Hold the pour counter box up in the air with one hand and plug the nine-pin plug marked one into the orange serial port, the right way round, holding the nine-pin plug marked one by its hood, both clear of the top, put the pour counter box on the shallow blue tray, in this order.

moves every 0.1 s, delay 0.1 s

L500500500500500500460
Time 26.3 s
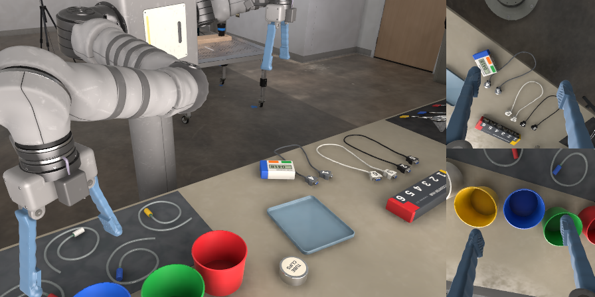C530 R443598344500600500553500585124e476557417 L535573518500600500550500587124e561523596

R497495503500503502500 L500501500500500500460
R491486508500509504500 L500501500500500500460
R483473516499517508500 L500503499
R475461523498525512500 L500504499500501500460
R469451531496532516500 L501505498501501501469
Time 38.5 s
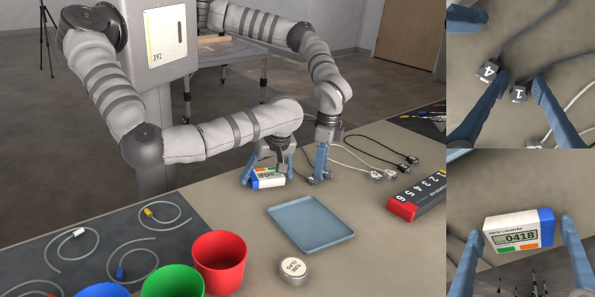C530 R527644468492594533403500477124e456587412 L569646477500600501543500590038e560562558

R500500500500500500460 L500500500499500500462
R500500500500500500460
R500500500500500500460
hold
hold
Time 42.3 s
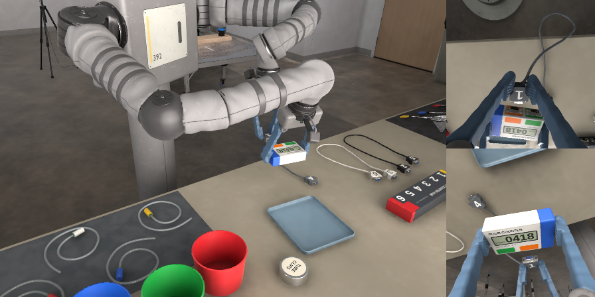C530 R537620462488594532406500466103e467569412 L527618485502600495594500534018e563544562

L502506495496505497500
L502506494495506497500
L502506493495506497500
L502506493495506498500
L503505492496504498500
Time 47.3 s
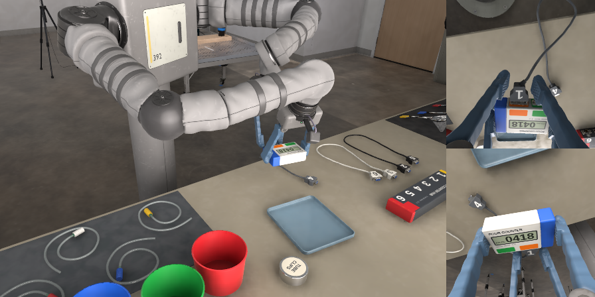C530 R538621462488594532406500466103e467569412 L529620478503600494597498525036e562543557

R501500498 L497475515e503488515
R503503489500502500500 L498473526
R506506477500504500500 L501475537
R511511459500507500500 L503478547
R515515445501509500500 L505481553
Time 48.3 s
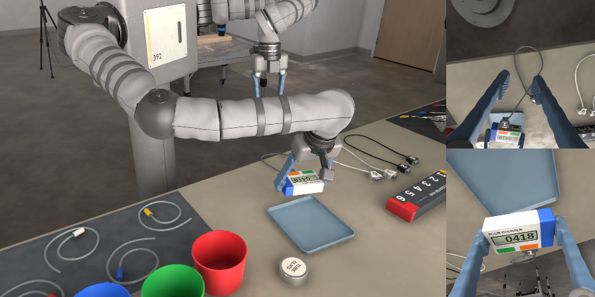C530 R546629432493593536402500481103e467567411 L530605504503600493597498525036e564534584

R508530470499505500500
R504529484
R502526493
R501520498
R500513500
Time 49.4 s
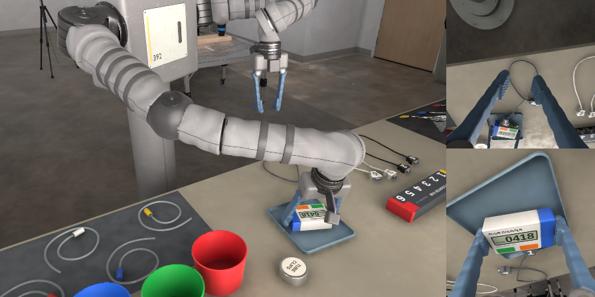C530 R549643422495593535401500487103e471571416 L530605505503600494597498525036e564534584

hold
hold
hold
R500499500
R500494500
R500487500
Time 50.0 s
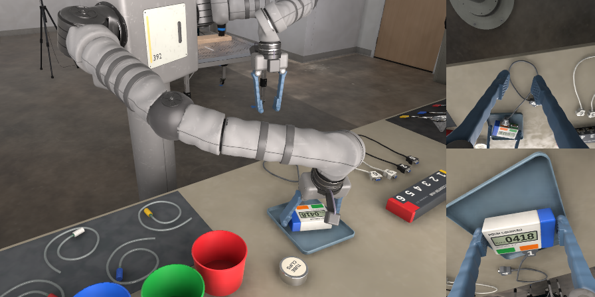C530 R549643422495593535401500487111e471571415 L530605505503600494597498525036e564534584

R500474500
R500462500500500500513
R501449500e497479489
R500443500
R500446500
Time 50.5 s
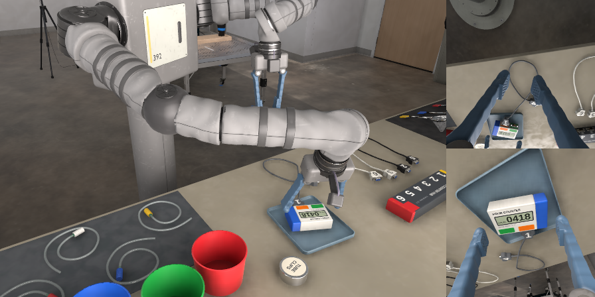C530 R549627422496594535401500487116e469564411 L530605505503600494597498525036e564534584

R499456500
R500472500
hold
R500496500
hold
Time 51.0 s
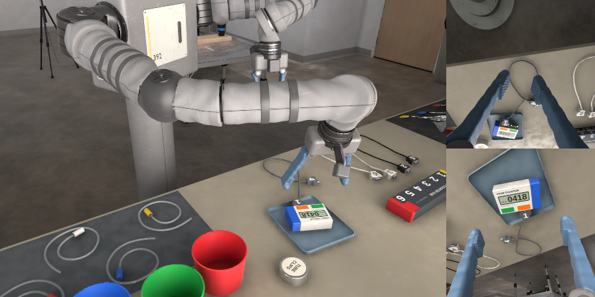C530 R549616422495593535401500487124e469558410 L530605505503600494597498525036e564534584

hold
hold
hold
hold
hold
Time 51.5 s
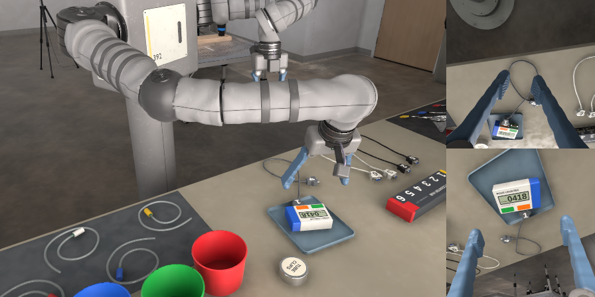C530 R549616422495593535401500487124e469558410 L530605505503600494597498525036e564534584

hold
hold
hold
hold
hold
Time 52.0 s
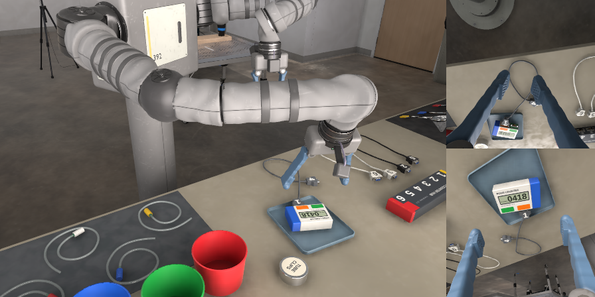C530 R549616422495593535401500487124e469558410 L530605505503600494597498525036e564534584

done
